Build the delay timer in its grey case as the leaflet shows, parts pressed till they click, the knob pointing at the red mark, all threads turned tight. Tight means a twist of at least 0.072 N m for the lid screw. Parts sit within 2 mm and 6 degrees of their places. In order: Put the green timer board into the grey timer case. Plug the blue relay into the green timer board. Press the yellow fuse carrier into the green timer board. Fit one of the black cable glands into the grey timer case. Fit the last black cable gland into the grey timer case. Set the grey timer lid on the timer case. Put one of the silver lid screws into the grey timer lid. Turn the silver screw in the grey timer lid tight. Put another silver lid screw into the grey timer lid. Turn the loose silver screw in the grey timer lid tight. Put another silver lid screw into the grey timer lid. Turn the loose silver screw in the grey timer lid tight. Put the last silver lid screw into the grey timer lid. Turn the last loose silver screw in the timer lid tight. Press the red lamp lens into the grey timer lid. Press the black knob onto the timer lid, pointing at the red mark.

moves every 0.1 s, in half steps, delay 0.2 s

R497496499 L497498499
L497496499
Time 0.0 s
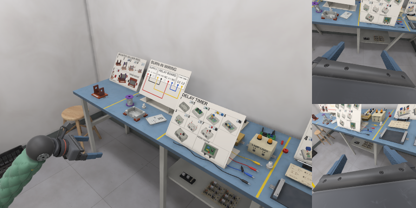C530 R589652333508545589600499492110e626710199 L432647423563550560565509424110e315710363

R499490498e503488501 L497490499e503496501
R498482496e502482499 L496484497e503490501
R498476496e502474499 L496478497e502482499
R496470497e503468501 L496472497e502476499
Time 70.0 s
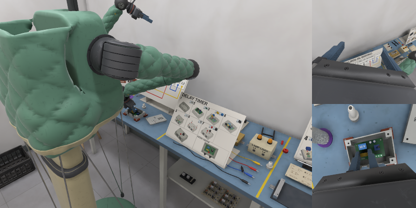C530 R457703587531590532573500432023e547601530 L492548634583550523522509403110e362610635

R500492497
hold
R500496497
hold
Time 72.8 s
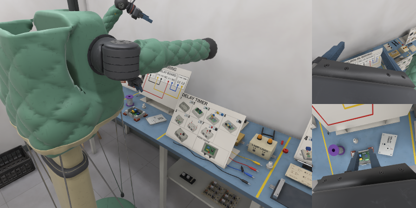C530 R474654583532588534573500431029e568566520 L492548634583550523522509403110e362610635

R557420486
R564428485501500498500
R568438483
R577450482501500498500e542462431
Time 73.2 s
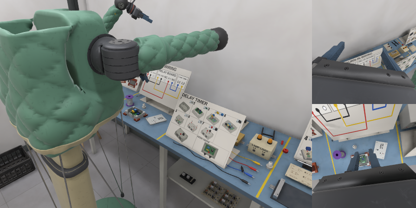C530 R486637581532588535573500432029e577553509 L492548634583550523522509403110e362610635

R584458480e545468422
R589470477501502498500e543478418
R596476478e543484412
R602488478501500498500e544492405
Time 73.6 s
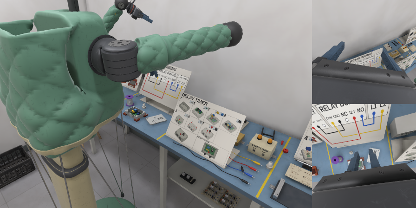C530 R504628577533587536573500431029e587545492 L492547634583550523522509403110e362610635

R608492478503500497500e542494401
R609498473e536500401
R607498475e529502406
R606498476501500498500e525502408
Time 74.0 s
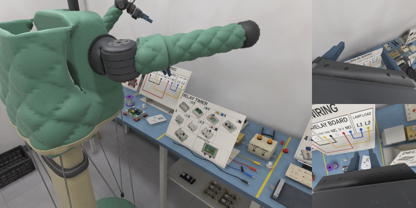C530 R526627573534587536573500431029e596543471 L492548634583550523522509403110e361610635

R609496476e522502405
R610496474501500498500e516504413
R610496474e514504414
R610496475503502497500e511506421
